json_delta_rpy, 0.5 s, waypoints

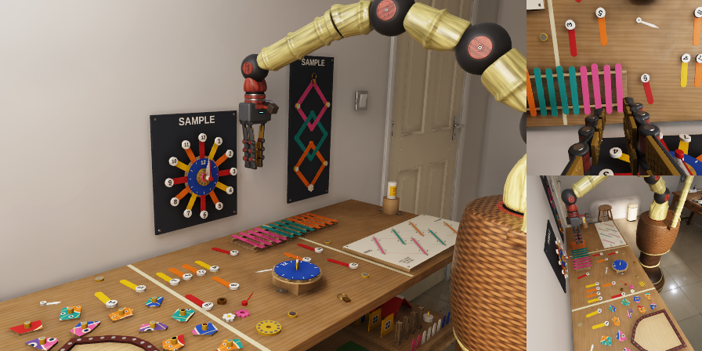R 745 274 277, 0 -1 -100, -9 100 -1, 23. Base. Camera -344 1097 527, 77 -60 -21, -62 -79 1

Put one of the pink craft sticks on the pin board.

{"arm": {"position": {"x": 9.8, "y": 13.0, "z": -203.5}, "rotation": {"roll": 0.4, "pitch": 0.0, "yaw": 0.3}}, "base": {"forward": 0.2, "left": 0.1, "turn_left": 0.0}}
